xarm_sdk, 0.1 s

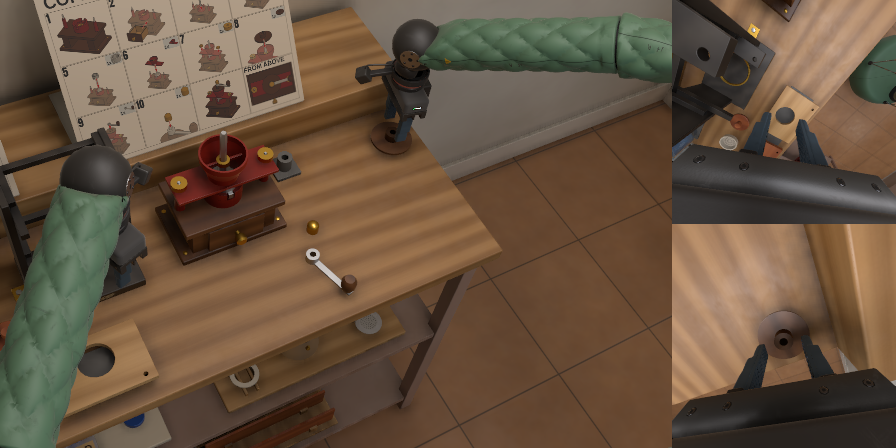R 917 -27 830, 0 0 -100, 100 -5 0, 48. L 657 564 982, 0 0 -100, -88 -47 0, 36. Camera -17 624 2065, 49 -30 -82, -36 -93 12
right.set_servo_cartesian([917.0, -27.2, 829.9, -180.0, -0.2, 87.1])
right.set_gripper_position(371)
left.set_servo_cartesian([657.3, 564.2, 982.5, -179.8, 0.0, -62.2])
left.set_gripper_position(277)

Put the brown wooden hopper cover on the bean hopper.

right.set_servo_cartesian([916.8, -26.2, 812.9, -179.6, 0.3, 87.2])
left.set_servo_cartesian([657.2, 564.2, 982.4, -179.8, 0.0, -62.2])
